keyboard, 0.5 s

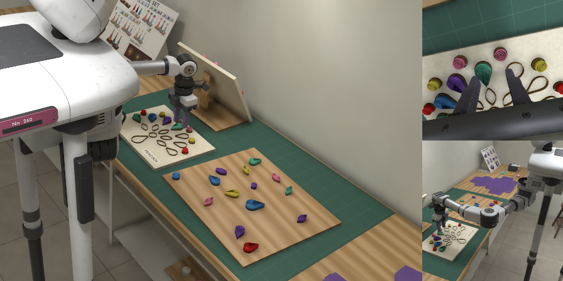R 2 987 1595, 0 100 0, 62 0 -79, 42. Base. Camera 1843, 6 55 83, 99 -11 0

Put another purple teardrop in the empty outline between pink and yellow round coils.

> d44 r12 s111 q7
